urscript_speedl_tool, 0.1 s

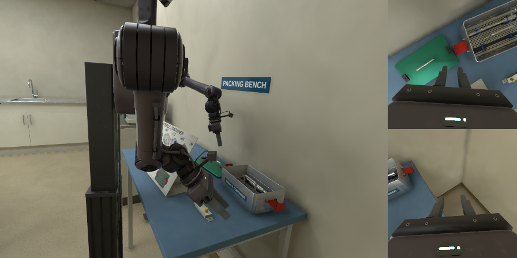R 109 348 528, 73 68 -7, -10 0 -100, 41. L 163 315 1096, 26 96 -6, -13 -2 -99, 25. Base. Camera 506, 1 22 98, 100 -6 0

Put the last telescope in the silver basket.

speedl(in_tool([0.000, 0.000, 0.000, 0.00, 0.00, 0.00]), a=5) # right
rq_move(160) # right
speedl(in_tool([-0.138, -0.174, -0.026, 0.14, -0.15, -1.01]), a=5) # left
rq_move(197) # left
set_base([0.000, 0.000, 0.00])
